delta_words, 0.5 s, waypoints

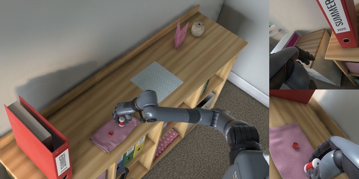R 76 1383 910, 1 100 0, -97 1 24, 14, tips 17 31 124, 25 62 125, 6 63 125, -13 41 61. L -25 1248 445, 0 100 0, 100 0 3, 96, tips 17 13 122, 29 -106 123, 6 -107 125, -18 -107 121. Camera 1421, 8 78 62, 100 -10 0

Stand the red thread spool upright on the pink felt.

R right 0 open 31t500484500i501516500m500515500r500499506 L right 0
